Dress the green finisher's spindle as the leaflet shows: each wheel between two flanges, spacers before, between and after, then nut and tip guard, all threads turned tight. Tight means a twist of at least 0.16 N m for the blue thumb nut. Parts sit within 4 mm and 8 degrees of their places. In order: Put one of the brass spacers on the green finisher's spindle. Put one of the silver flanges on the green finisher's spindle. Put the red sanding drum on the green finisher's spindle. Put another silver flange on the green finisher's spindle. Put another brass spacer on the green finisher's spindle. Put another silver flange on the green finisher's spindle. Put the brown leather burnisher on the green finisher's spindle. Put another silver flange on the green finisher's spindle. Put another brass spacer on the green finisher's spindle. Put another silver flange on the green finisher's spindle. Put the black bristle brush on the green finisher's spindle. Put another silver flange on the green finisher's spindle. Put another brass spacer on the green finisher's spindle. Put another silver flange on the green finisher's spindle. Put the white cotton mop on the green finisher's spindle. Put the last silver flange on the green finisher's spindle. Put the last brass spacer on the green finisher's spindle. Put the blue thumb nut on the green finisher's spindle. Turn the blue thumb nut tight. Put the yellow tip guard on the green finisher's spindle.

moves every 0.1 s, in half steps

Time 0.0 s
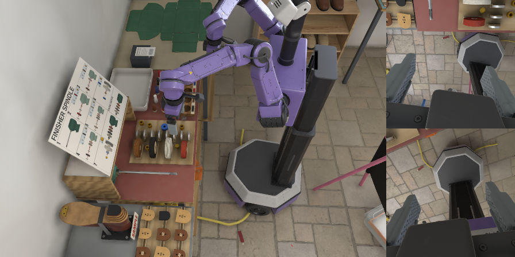C555 R513755523500600500522500598094e548713598 L476739432500600500522500598094e548693474

hold
R500496500 L500494500
R500484500e500484500 L500482500e500484500
R500466500e500466500 L500466500e500466500
R500446500e502448499 L500446500e500450500
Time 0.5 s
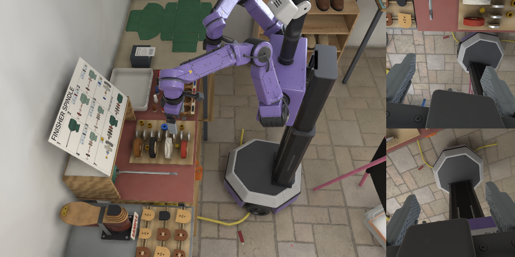C555 R513753523500600500522500598094e548711598 L476738432500600500522500598094e548691473

R502434499e503440497 L502436499e501442498
R502432499e503438497 L502432499e501442496
R500438500e502442499 L500438500e501442498
R500442500e500442500 L500442500e500442500
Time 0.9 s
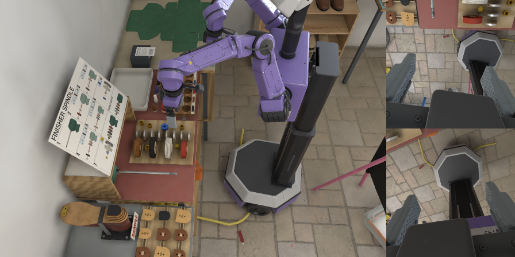C555 R513742523500600500522500598094e548702598 L476727431500600500522500598094e549682473

R500442500e500442500 L498442501e500442500
R500444500e500442500 L500444500e500442500
R500446500e498444501 L501446502e501444502
R500456500e497450503 L502456501e499444504
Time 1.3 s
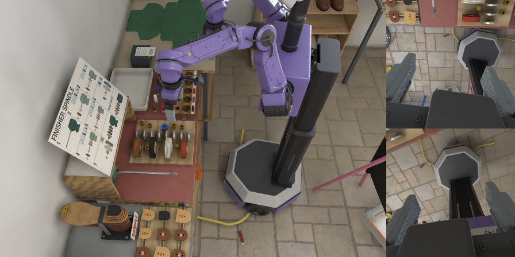C555 R513734523500600500522500598094e548693598 L476719432500600500522500598094e548673473

R500472500e497466503 L500472500e500460506
hold
L500496500
hold
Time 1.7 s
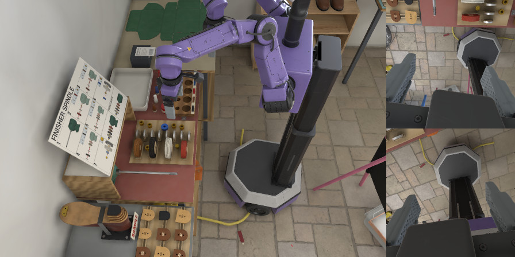C555 R513730523500600500522500598094e548689598 L476715432500600500522500598094e548668474

hold
hold
hold
B500500504
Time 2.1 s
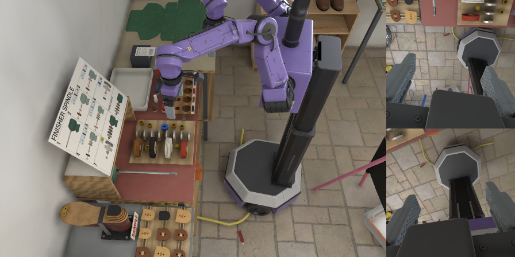C555 R513730523500600500522500598094e548689598 L476714432500600500522500598094e548668474

B500500512
B500500523
B500500533
L501500496 B500500542
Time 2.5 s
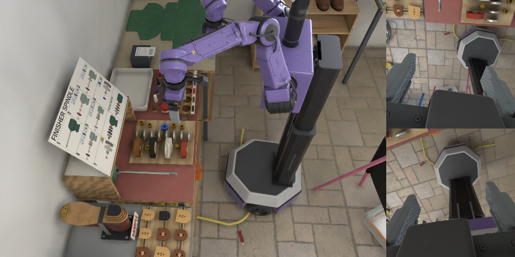C555 R513730518500600500516500599094e543689595 L481714425500600499516501599094e551668471

B500500551
R501500498 L501500498 B500500559
L501500498 B500500566
L503500497 B500500572
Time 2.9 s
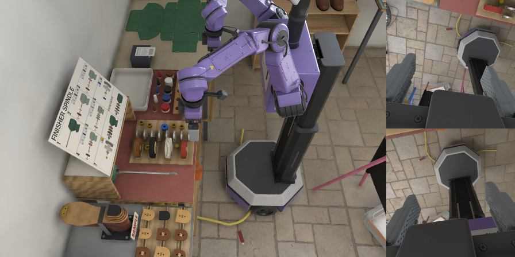C555 R512730504500600500500500600094e530689584 L496714406500600500500500600094e557668463

B500500577
B500500581
B500500584
B500500586
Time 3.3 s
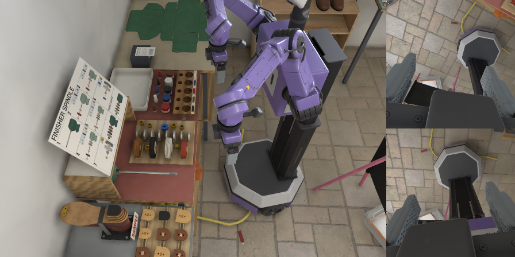C555 R515730486500600500481500598094e514689566 L519715387500600500481500598094e569668454

B500500586
B500500585
B500500584
B500500581
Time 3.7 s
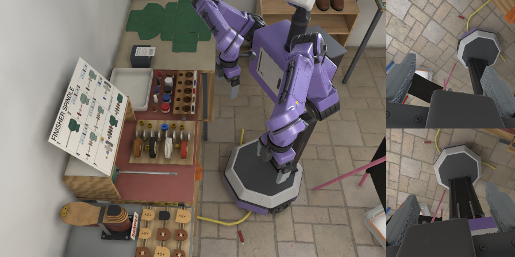C555 R525730463500600500455500589094e503689543 L555715369500600500455500589094e584668448

B500500576
B500500571
B500500565
B500500557
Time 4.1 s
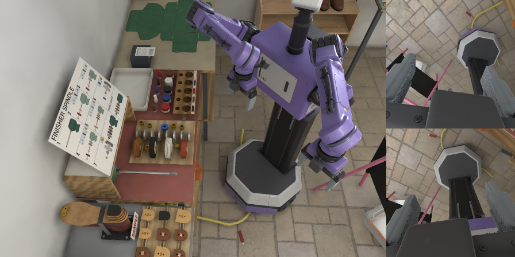C555 R536730448500600500437500578094e498689522 L585715362500600500437500578094e597668445

B500500548
B500500540
L496498501 B500500531
B500500521
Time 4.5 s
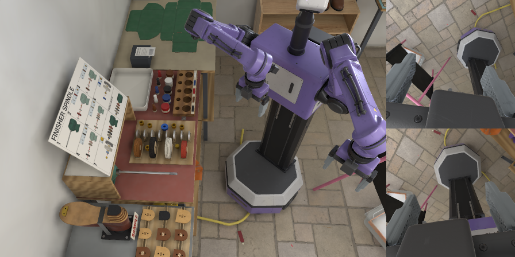C555 R544730441500600500428500570094e498689510 L603714361500600500428500570094e605668445

B500500511
R497500503 L496500501
L496500501
hold
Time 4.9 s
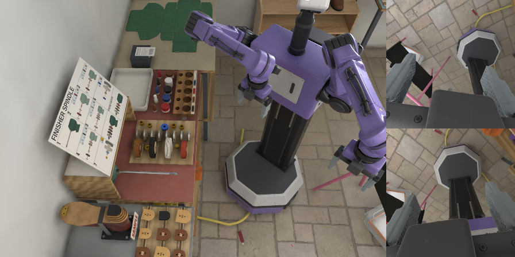C555 R545730440500600500427500568094e498689508 L606714361500600500427500568094e606668445

hold
hold
R499502502500502500460
R484518511499506498460
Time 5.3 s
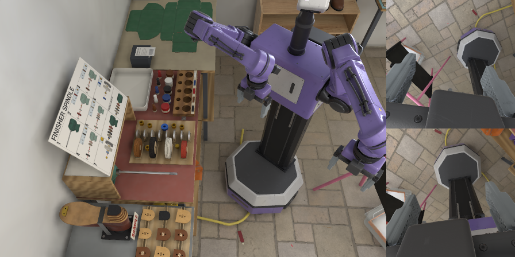C555 R545730440500600500427500568092e497689508 L605714361500600500427500568094e606668445

R467540524501514496460
R446566538503524495470
R431584550502530493500
R422594557502534493500
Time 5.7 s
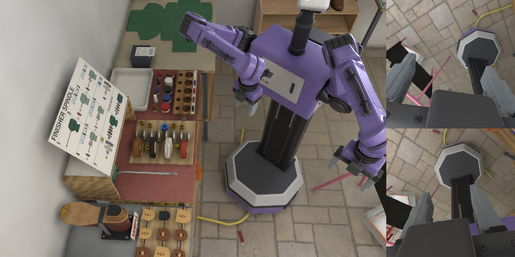C555 R540736444502600501433501574054e490694513 L605714361500600500427500568094e606668445

R419598560502536491500
R419600560504536491500
R419600560504536491500
R419602560504536493500
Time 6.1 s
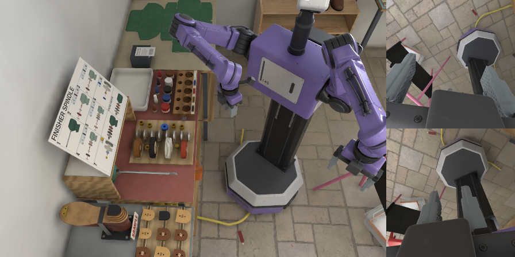C555 R526754454508600501451503587031e480704526 L605714362500600500427500568094e606668445

R419602560502536493500
R419602560502536493500
R419600560502536491500
R421600559504536491500
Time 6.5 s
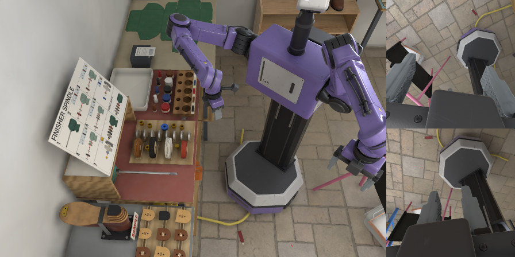C555 R515768462512599500466504594031e475715542 L605714361500600500427500568094e606668445

R421600559504538491500
R419600560504536493500
R419600560502536493500
R419600560502536493500
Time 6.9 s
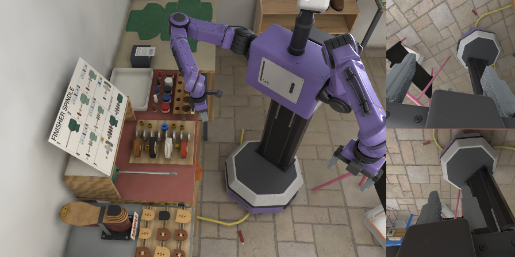C555 R500786473517598498489504599031e475724556 L605714361500600500427500568094e606668445

R419602560502536493500
R417602559504538493500
R417602559504538493500
R417600559504536493500
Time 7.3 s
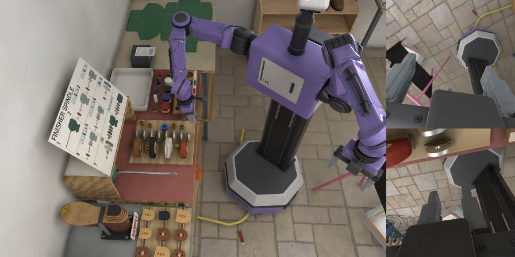C555 R487802482521598496509502600031e478731566 L605714362500600500427500568094e606668445

R421598557502536493500
R427588551502532493500
R440574544501528496500
R461548530501518498500
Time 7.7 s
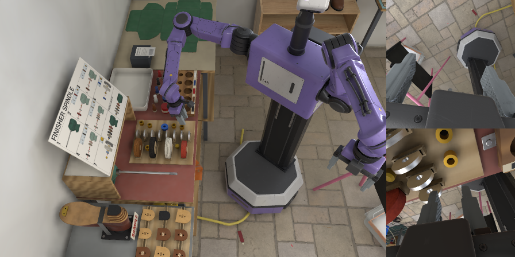C555 R476817490525597493527500596031e480735571 L605714362500600500427500568094e606668445

R480526516
hold
hold
hold
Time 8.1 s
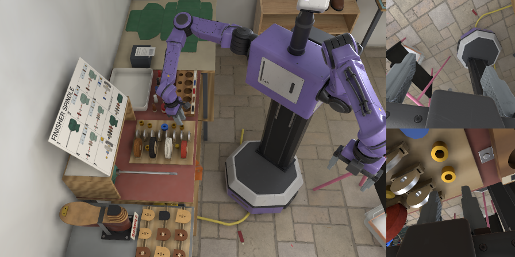C555 R473820493525597492531500595031e480735572 L605714362500600500427500568094e606668445

hold
R500514500
R499530498
R499550498
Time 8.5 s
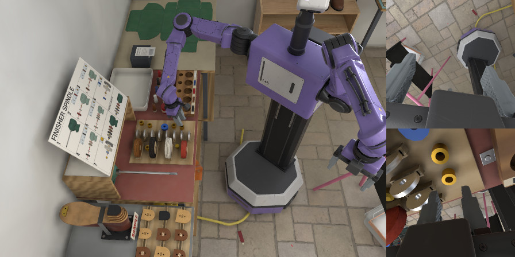C555 R473822492525597492531500595031e480736571 L605714362500600500427500568094e606668445

R499560498
R500562500
R500554500
R500536500
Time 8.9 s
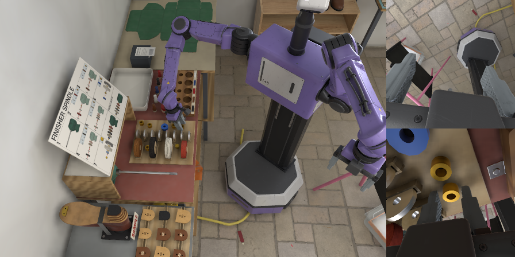C555 R473831492525597493531500595031e478737567 L605714361500600500427500568094e606668445

hold
hold
R500502500500500500479
hold
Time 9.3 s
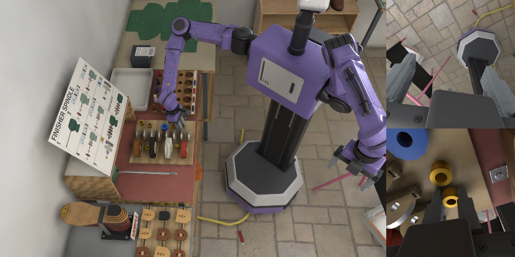C555 R473833492524597492531500595021e478738566 L605714362500600500427500568094e606668445

hold
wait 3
R500474500499500502500
R500446500499500504500
R496406501500500516500
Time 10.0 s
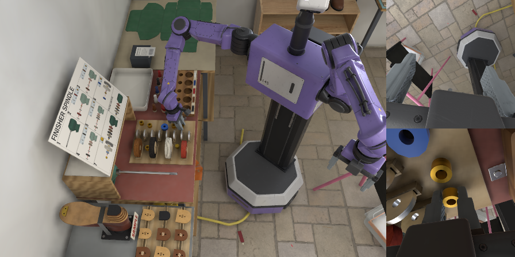C555 R473832492524597492531500595021e478737568 L605714361501600500427500568094e606668445

R494380500502500529500
R490360501503500539500
R489352499502500545500
R491352490503500547500
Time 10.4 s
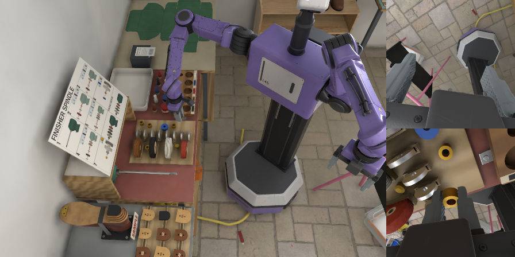C555 R472810492507600493530505595021e483734576 L605714362500600500427500568094e606668445

R495358476504500551500
R505378451502502551500e479474462
R517400427502502553500e462464423
R528430399502500551500
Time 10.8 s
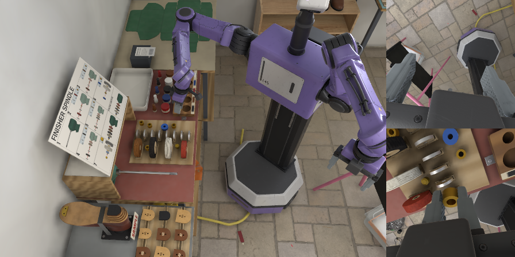C555 R472790487479598494528511595021e481731573 L605714362501600500427501568094e606668445

R538454377502500551500
R543474363501498549500
R547484356501500548500
R549486356501498548500
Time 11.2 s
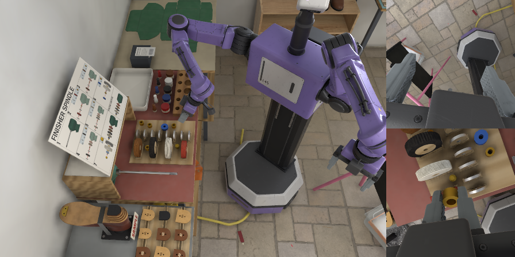C555 R477784467454589497525517596021e474722546 L605714361501600500427501568094e606668445

R549486356501498548500
R549488356501498548500e555462294
R547492356499498548500e574476305
R538508361499500550500e590494317
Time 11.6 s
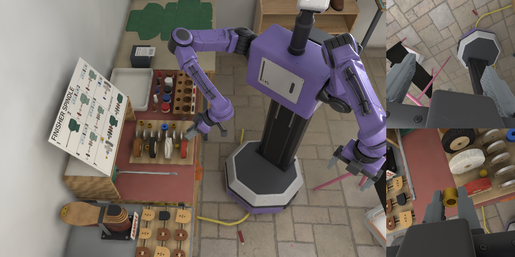C555 R484783444433574498520521596021e480715513 L605714362501600500427501568094e606668445

R526528370500498552500e601514333
R506556386500498552500e600540354
R488580404500498552500e596566376
R468602422502498551500e588592399
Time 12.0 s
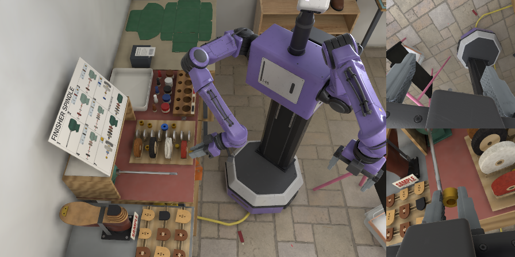C555 R487789425415552498513525596021e495719488 L605714361500600500427500568094e606669445

R458614437501498549500
R457608450502498543500
R464592460501498535500
R476562473500498523500
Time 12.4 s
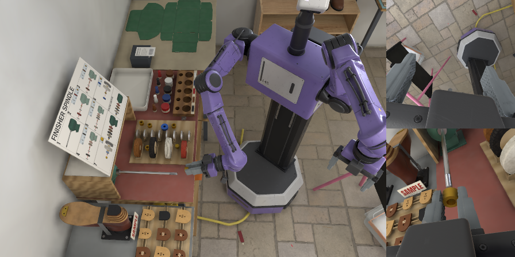C555 R481806416405530499507526596021e508736476 L605714361501600500427501568094e606669445

hold
hold
R494504502501498502500
hold
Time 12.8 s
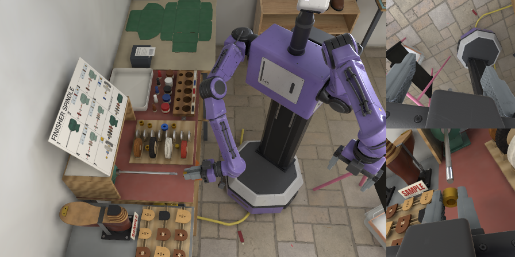C555 R479810414403525498505527596021e511742475 L605714362500600500427500568094e606669445

hold
R480500502501500504500
R462500504502500506500
R452500505
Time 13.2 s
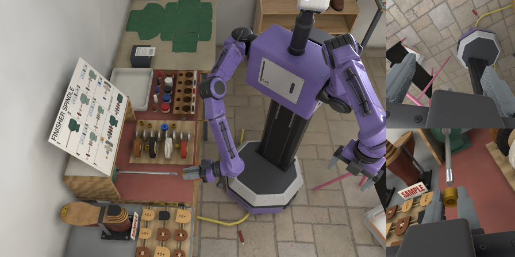C555 R477811414403523498504526596021e510742475 L605714361500600500427500568094e606669445

R454500505501500504500
R453502503
R451502503
R447502502
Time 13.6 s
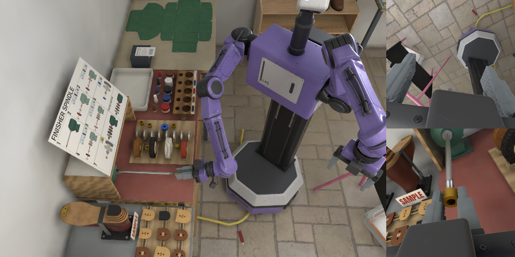C555 R470811415402522498504526597021e508743477 L605714362500600500427500568094e606669445

R447502504
R461502503
hold
hold
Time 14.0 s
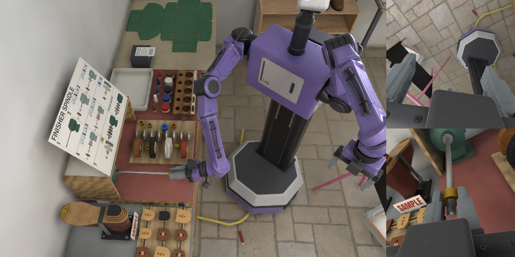C555 R463811415402522498504526597021e505744478 L605714362500600500427500568094e606669445

hold
hold
hold
R499502502500500500512
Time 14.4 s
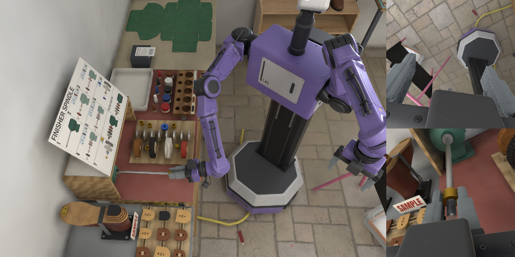C555 R463811415402522498504526597021e505744479 L605714361500600500427500568094e606669445

hold
hold
hold
R516498500
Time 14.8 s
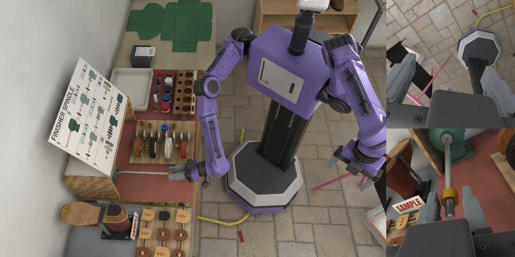C555 R462811415402522498504526597033e505744479 L605714361501600500427500568094e606669445

R541498497
R565496501500500494500
R575492508503498482500
R568480527505498472500e467446517
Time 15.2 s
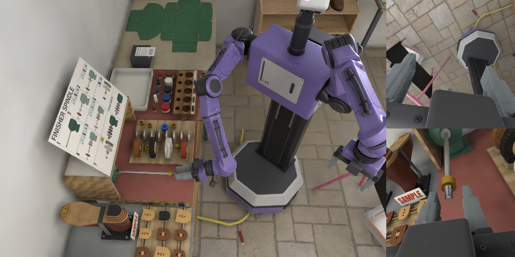C555 R472810416404526497504525597033e506741477 L605715361500600500427500568094e606669445

R548468547508496460500
R528464569509496456522
R515468583507494452500
R512480594507494452500
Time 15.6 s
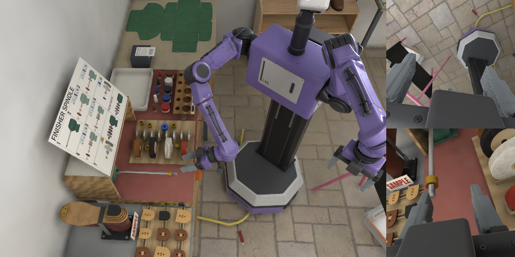C555 R476806424411545496506520598055e495730485 L605714361500600500427500568094e606668445

R511492601507494450500
R513502606509496450500
R512508609509496450500
R512512611509496450500
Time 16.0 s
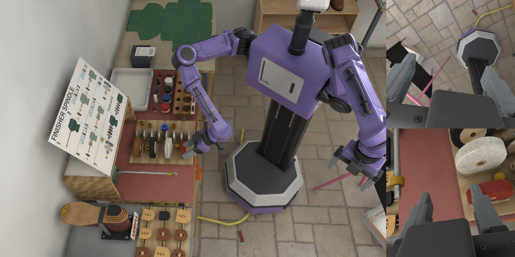C555 R479805440426567496508514599055e482725504 L605714361500600500427500568094e606668445

R513514613509496450500e442510641
R515514612509494450500
R516518610507494450500
R515524606507494452500
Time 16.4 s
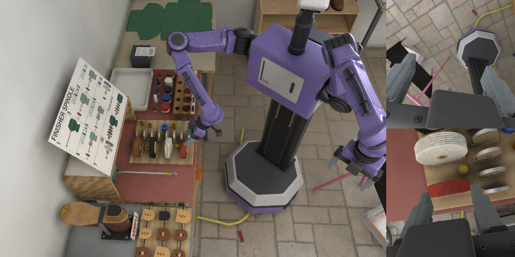C555 R481808457447585497507508599055e474726526 L605714361500600500427500568094e606668445

R516532603509496452500
R516538593509496452500
R516546579509496456500
R512542557505496465500
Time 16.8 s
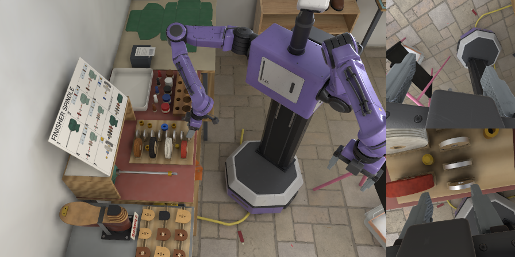C555 R484814474472596500506501600055e473730546 L605714362500600500427500568094e606668445

R507528533502498479500
hold
hold
R501500502
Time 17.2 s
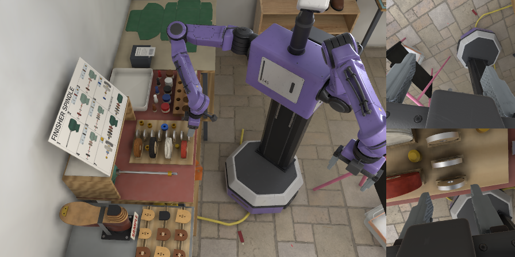C555 R484817477479598500505501600055e473732551 L605714362500600500427500568094e606668445

hold
R500502500
R500516500
R500532500
R500550500e498522484
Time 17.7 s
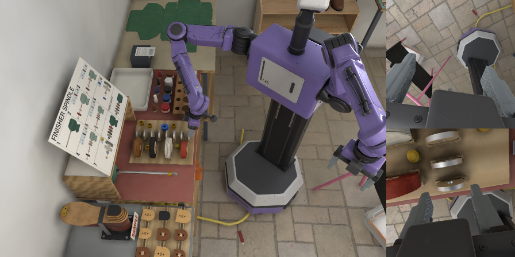C555 R484819477479598501505501600055e473732550 L605714362500600500427500568094e606668445

R500560500502500499500e499530482
R500560500
R502554501
R502538501
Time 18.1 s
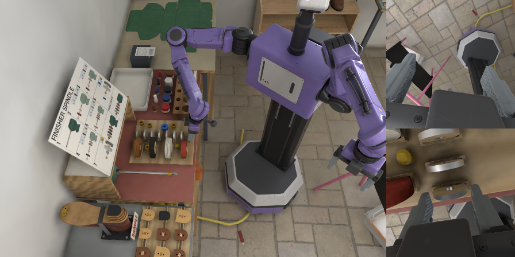C555 R484828477479598502505500600055e473737547 L605714361500600500427500568094e606668445

hold
hold
R500502500500500500480
hold
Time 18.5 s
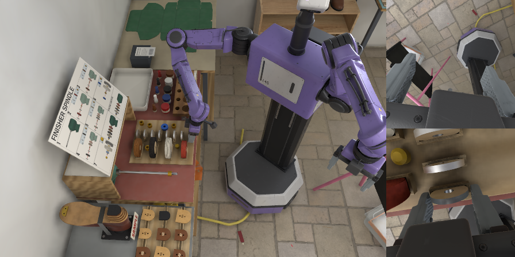C555 R485830477479598501505500600053e473738547 L605714362500600500427500568094e606668445

hold
hold
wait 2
R500476500
R500452494498500501500
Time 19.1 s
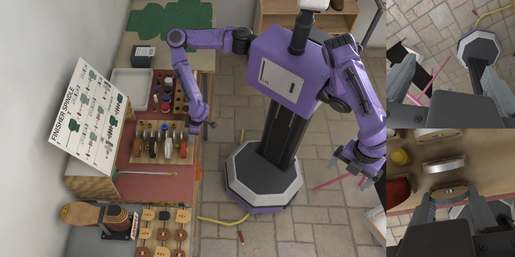C555 R484829477479598501505500600047e473738547 L605714361501600500427500568094e606668445

R500428465494500500500
R501420429488500501500
R504422395485500500500
R504432372484500500500
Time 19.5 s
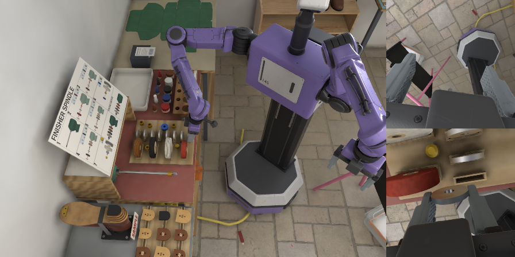C555 R485817466479598496505505600047e472733544 L605714362500600500427501568094e606668445

R502444360484500500500
R501454354482500501500e505498407
R496468352482500501500
R493480350482500501500
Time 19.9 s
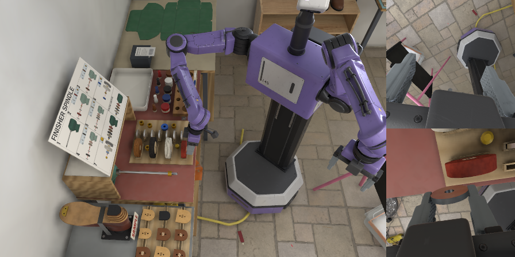C555 R484810443479597488505514599047e473732529 L605714362501600500427501568094e606668445

R487496348482500501500
R485506350482500501500
R483514366482498501500
R485514388484498502500
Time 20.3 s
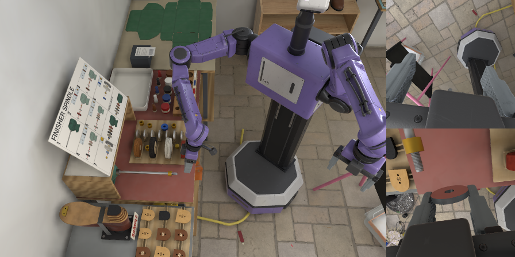C555 R482811421479595479505522597047e477735513 L605715361501600500427500568094e606668445

R490510428
R494506462
hold
hold
